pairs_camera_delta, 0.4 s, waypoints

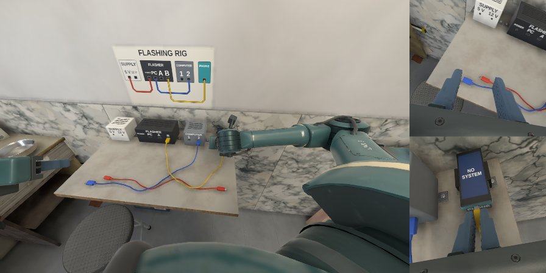R 75 36 585, 4 11 99, 100 7 -5, 9. L -391 71 349, -7 7 100, 99 -7 7, 46. Base. Head -25 39. Camera 438, 0 -78 -63

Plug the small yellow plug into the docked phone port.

R: position x=+2 y=-6 z=+11 rotation rx=-0.1 ry=+0.1 rz=+0.0 grip=-9 | L: position x=+0 y=+0 z=+1 rotation rx=-0.1 ry=+0.0 rz=+0.0 | base forward=+0 left=+0 turn_left=+0.0
